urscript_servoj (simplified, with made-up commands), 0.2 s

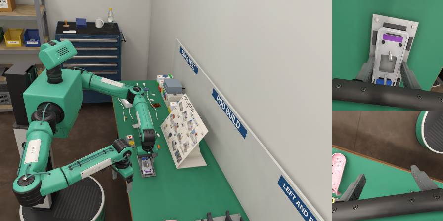R joints 83 79 -77 117 92 -97 -7, 470 -433 168, 0 1 -100, -70 72 1, 97. L joints 80 -2 -93 73 -99 85 0, 574 -140 20, 0 0 -100, -97 -24 0, 55. Torso joints 581. Base. Camera 587 -1340 1167, 5 84 -54, 100 1 10
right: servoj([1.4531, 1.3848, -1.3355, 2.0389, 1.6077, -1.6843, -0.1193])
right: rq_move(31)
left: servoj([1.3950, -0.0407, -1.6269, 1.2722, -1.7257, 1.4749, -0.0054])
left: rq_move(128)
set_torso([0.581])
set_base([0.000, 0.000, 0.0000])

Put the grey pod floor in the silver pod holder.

right: servoj([1.4538, 1.3846, -1.3350, 2.0386, 1.6085, -1.6855, -0.1194])
left: servoj([1.3968, -0.0404, -1.6283, 1.2760, -1.7292, 1.4738, -0.0013])
left: rq_move(151)
set_base([0.000, 0.000, -0.0003])
